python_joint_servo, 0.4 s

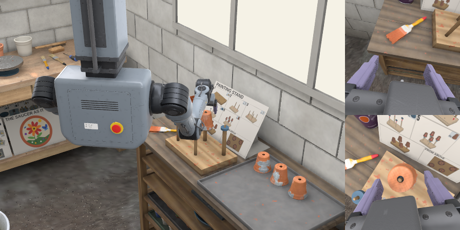R joints 36 6 3 64 -6 -73 8, 719 -320 1087, 46 -5 -89, -12 -99 0, 86. L joints 38 -7 31 44 -41 -52 -37, 710 133 1020, 50 -58 -65, -76 -65 -1, 94. Torso joints 725. Base. Camera -1544 -476 2300, 87 13 -48, 14 -99 -1
right.servo_j([0.633, 0.097, 0.060, 1.125, -0.109, -1.280, 0.134])
right.gripper.move(0.086)
left.servo_j([0.669, -0.124, 0.536, 0.766, -0.713, -0.910, -0.637])
left.gripper.move(0.094)
torso.move(0.725)
base.move(0.000, 0.000, 0.000)

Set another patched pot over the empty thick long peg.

right.servo_j([0.539, 0.143, 0.153, 1.367, -0.082, -1.453, 0.167])
right.gripper.move(0.094)
left.servo_j([0.669, -0.124, 0.536, 0.767, -0.714, -0.911, -0.637])
